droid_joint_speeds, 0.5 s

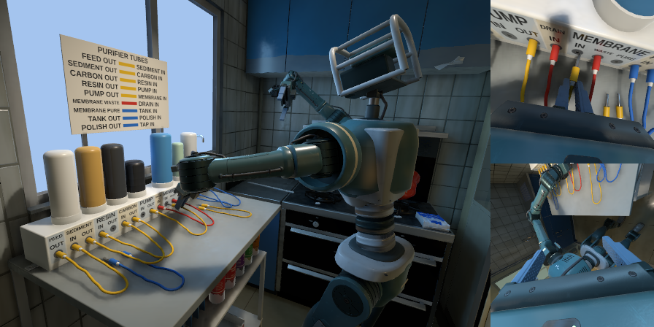R joints 104 25 -58 64 -48 107 -145, 449 -71 438, -32 65 -69, 35 -60 -72, 110. L joints 75 61 -87 97 53 -68 68, 560 371 47, 47 21 -86, 41 -91 0, 12. Torso joints 459. Base. Camera -293 778 431, 74 -64 -22, -65 -76 4

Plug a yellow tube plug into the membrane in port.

[0.00, 0.00, 0.00, 0.00, 0.00, 0.00, 0.00, 0.00, -0.05, 0.03, -0.01, 0.07, -0.19, 0.05, 0.15, 1.00, 0.000, 0.000, 0.000, 0.000]
